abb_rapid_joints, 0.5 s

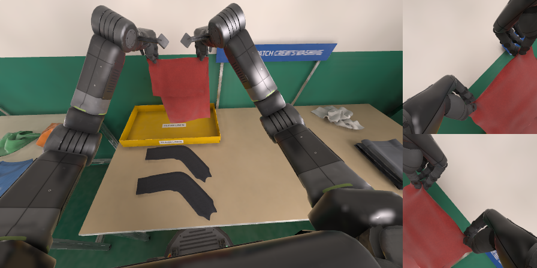R joints 75 13 -36 83 24 -78 19, 668 -89 457, 49 0 -87, 84 26 48, 0, tips 16 38 125, 22 51 126, 5 52 126, -13 47 121, -27 49 109. L joints 74 13 -35 83 23 -78 19, 669 93 457, 49 0 -87, -84 25 -48, 0, tips 16 -37 124, 21 -51 126, 5 -50 125, -13 -47 122, -28 -49 109. Torso joints 363. Base. Head -8 48. Camera 75 -9 653, 66 -9 -75, -14 -99 0
T_ROB_R: MoveAbsJ [74.8,13.4,-35.7,82.8,23.8,-77.8,19.2], vmax, fine, tool0;
T_ROB_R: g_MoveTo 0.0;
T_ROB_R: Set_thumb [15.7,37.6,124.7];
T_ROB_R: Set_index [22.0,51.0,125.9];
T_ROB_R: Set_middle [5.2,52.3,126.4];
T_ROB_R: Set_ring [-12.6,47.0,121.3];
T_ROB_R: Set_little [-27.1,48.9,108.7];
T_ROB_L: MoveAbsJ [74.3,12.8,-34.7,82.6,22.8,-77.8,18.7], vmax, fine, tool0;
T_ROB_L: g_MoveTo 0.0;
T_ROB_L: Set_thumb [15.6,-36.9,124.4];
T_ROB_L: Set_index [21.0,-51.3,125.9];
T_ROB_L: Set_middle [5.0,-50.1,125.4];
T_ROB_L: Set_ring [-12.9,-47.2,121.9];
T_ROB_L: Set_little [-28.0,-49.4,109.2];
Set_torso [362.8];
Set_base [0.0,0.0,0.0];
Set_head [-8.0,47.9];

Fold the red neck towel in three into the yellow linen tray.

T_ROB_R: MoveAbsJ [74.7,13.6,-35.6,83.1,23.9,-77.9,19.1], vmax, fine, tool0;
T_ROB_R: Set_thumb [19.2,72.3,107.4];
T_ROB_R: Set_index [18.5,29.8,115.8];
T_ROB_R: Set_middle [5.0,40.4,119.9];
T_ROB_R: Set_ring [-12.5,47.3,122.0];
T_ROB_R: Set_little [-27.5,49.4,109.2];
T_ROB_L: MoveAbsJ [74.4,12.7,-34.8,82.7,22.7,-78.0,18.8], vmax, fine, tool0;
T_ROB_L: Set_thumb [19.1,-69.7,108.1];
T_ROB_L: Set_index [19.2,-32.0,116.6];
T_ROB_L: Set_middle [4.7,-41.4,120.4];
T_ROB_L: Set_ring [-12.9,-47.8,121.9];
T_ROB_L: Set_little [-27.7,-49.6,109.2];
Set_base [25.7,78.3,0.6];
